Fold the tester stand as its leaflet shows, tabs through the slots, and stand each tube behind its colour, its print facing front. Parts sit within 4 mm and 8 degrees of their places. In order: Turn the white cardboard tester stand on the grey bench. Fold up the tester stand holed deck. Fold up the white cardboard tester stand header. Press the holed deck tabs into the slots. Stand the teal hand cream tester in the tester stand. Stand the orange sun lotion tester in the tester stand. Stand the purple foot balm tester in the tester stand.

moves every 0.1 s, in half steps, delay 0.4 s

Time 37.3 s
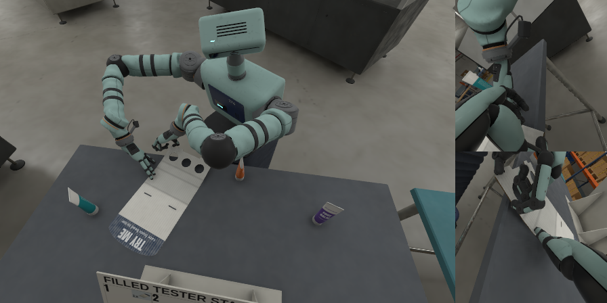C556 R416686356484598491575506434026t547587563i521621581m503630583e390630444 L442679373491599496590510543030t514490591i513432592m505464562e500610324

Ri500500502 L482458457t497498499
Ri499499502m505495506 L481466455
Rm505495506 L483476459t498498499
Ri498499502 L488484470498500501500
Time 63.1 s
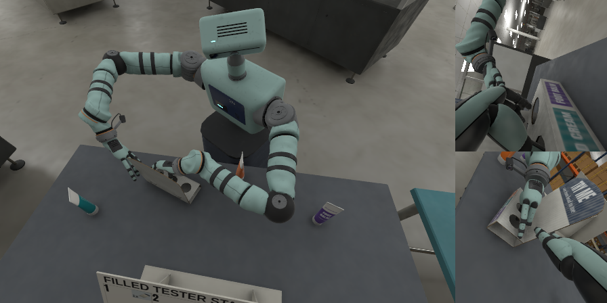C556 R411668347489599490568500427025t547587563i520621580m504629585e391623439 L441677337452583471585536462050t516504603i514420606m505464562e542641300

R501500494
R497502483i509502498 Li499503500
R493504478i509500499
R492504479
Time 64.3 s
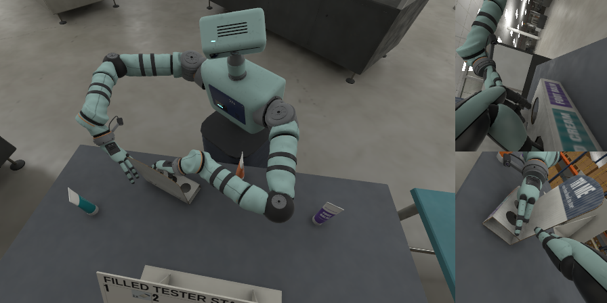C556 R410669344489599490569500428025t547587563i525622580m504629585e392624436 L440677337452583471585536462050t514504603i513420606m505464562e542642300

Lt503502499
R500498500 Lt504502499
Lt503502500
Lt502502500i501505501
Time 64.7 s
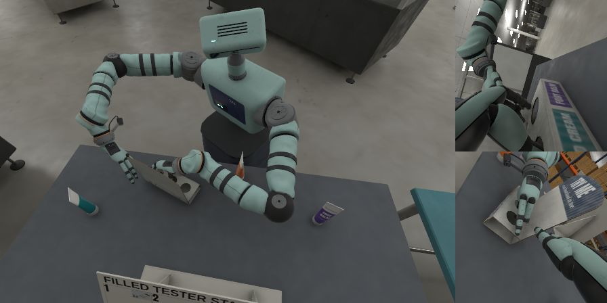C556 R410669344489599489569500428025t547587563i522621581m504629585e392624436 L440677337452583471585536462050t514504604i513420606m505464562e542642300

Lt504502500
Lt503502500
Lt505502500
Lt503502500
Lt505502500
Lt503502499
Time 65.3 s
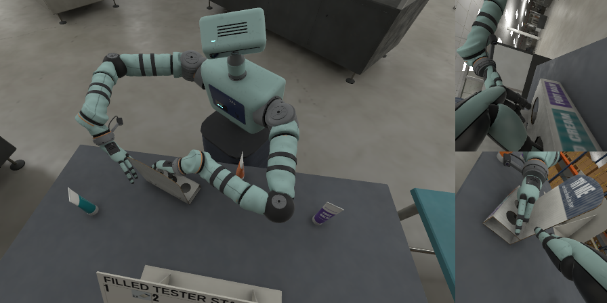C556 R410669344489599489569500428025t547587563i522621581m504629585e392624436 L440677337452583471585536462050t514504603i513420606m505464562e542642300

Lt505502499
hold
Lt503501500
hold
hold
Lt504501500
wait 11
Li502505501
hold
hold
hold
hold
hold
hold
hold
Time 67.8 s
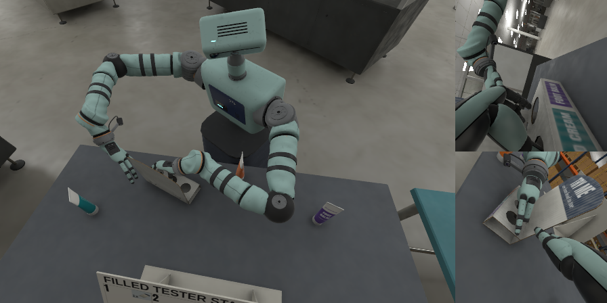C556 R410669344489599489569500428025t547587563i522621581m504629585e392624436 L440677337452583471585536462050t514504603i513420606m505464562e542642300

Li501505501
hold
hold
hold
hold
hold
Li501504501
hold
hold
hold
hold
hold
Li500503500
hold
hold
hold
hold
Li501504501
hold
Li501505501
hold
hold
Li501505501
hold
Li501506501
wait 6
R479482508 L511484507
R460462518e499482517 L524458516
R463444528 L529438524t498503501i500499500
R476430534498498501500 L533430529t496504501i499489498
R482424528494496502500 L536430527502498499500i499487498
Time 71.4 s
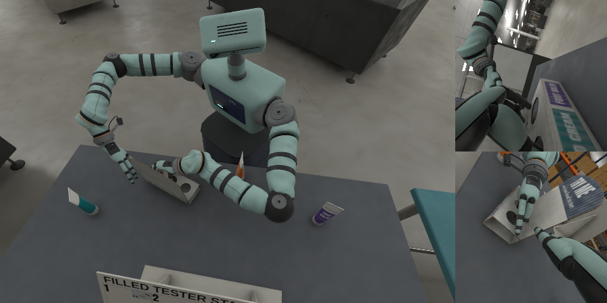C556 R410669344489599489569500428025t547587563i522621581m504629585e392624436 L440677337452583471585536462050t514504603i513420606m505464562e542642300

R476422515489492502500 L537432517504496495500t497503500i499490498
R469422500482486505500 L535432499506494494500e527430505
R467428493477484505500 L532436487507492493500
R480456494485490502500 L520458490506494494500
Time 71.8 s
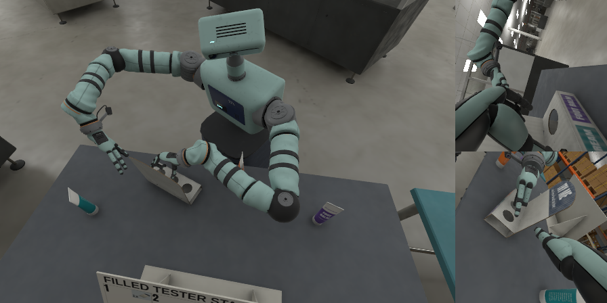C556 R402658349489599489570499428025t547587563i522621581m504629585e391619441 L446666341452583471585536463053t515508604i513421606m505464562e544634299

R494484499496496500500
hold
hold
hold
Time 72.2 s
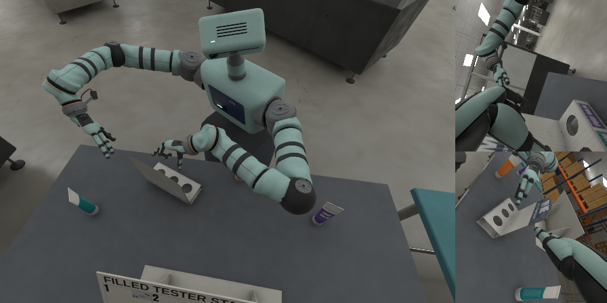C556 R395642349489596475576492436025t547587563i522621581m504629585e392616443 L454652342457586472588534468060t513510603i513411604m505464562e551620299

L503496501
R504496502
R505496504
R504498502
hold
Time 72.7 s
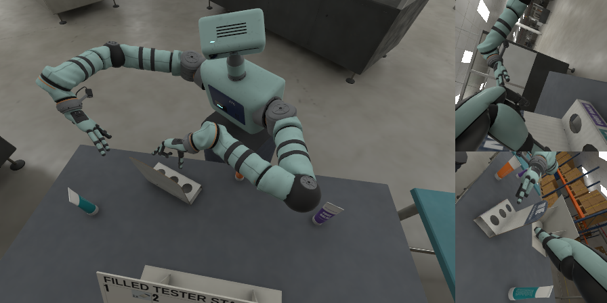C556 R394640349489596473577491437025t547587563i522621581m504629585e392616443 L454650341458586473589533469061t513511603i513411604m505464562e551618300

hold
hold
Rt502499501i500499502m500500501
Rt516484510i499492509m500495506
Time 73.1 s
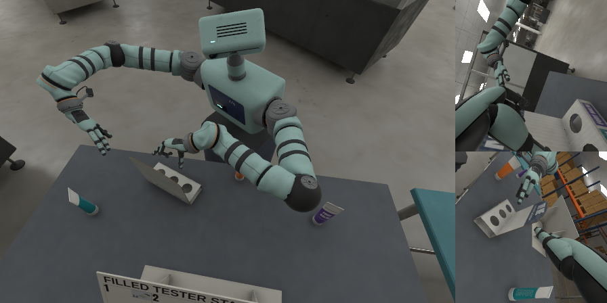C556 R395640349489596473577491437025t547587563i522621581m504629585e392616443 L454650341458586472589533469061t513511603i513411604m505464562e551618300

Rt518460525i497483515m500482514
Rt501435537i496476518m500473517
Rt465422534i497477514m500469513
Rt454436520i498485508m500477507
Rt462464507i499491505m500486503
Rt480481498
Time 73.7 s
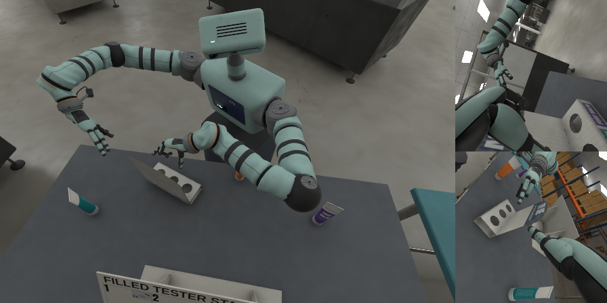C556 R395640349489596473577491437031t560575571i521614589m504623591e392616443 L454650341458586472589533469061t513511603i513411604m505464562e551618300

Rt493491498
Rt494494498
hold
hold
